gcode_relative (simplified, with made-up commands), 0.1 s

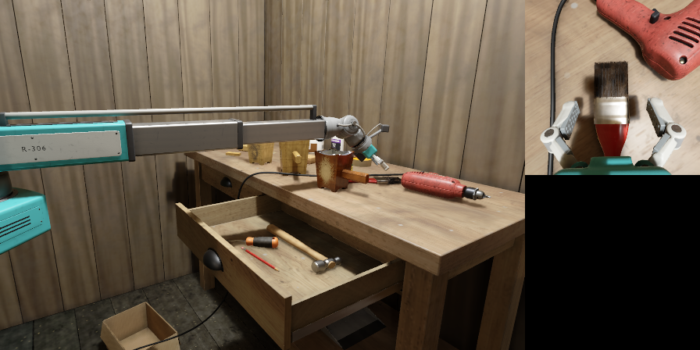R 701 -936 219, 19 -69 -70, -97 -25 -1, 70. Camera -509 -779 488, 94 21 -25, 22 -98 0

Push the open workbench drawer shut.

G91 G1 X-0.2 Y1.3 Z-4.1 A1.4 B0.3 C-0.4 S70.0
